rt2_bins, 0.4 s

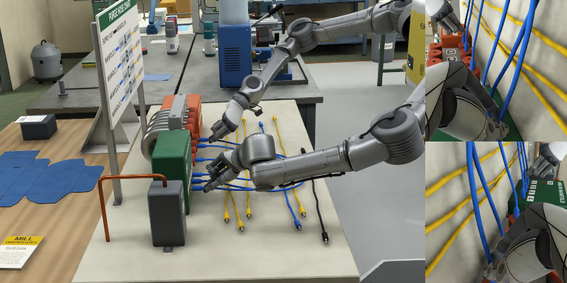R 781 -87 50, 77 -2 -63, 0 100 -4, 0, tips 17 40 135, 18 60 137, 6 47 80, -11 43 71. L 784 286 50, 76 2 -65, 1 100 5, 0, tips 17 -41 135, 17 -62 135, 6 -47 80, -11 -43 71. Base. Camera 703 1627 724, 4 -93 -37, -100 -2 -5

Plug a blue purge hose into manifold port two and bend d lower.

0 136 126 128 127 127 127 254 129 135 126 129 121 125 128 128 126 128 129 127 137 130 128 128 128 128 255 127 128 128 128 134 128 128 128 128 128 128 128 128 128 128
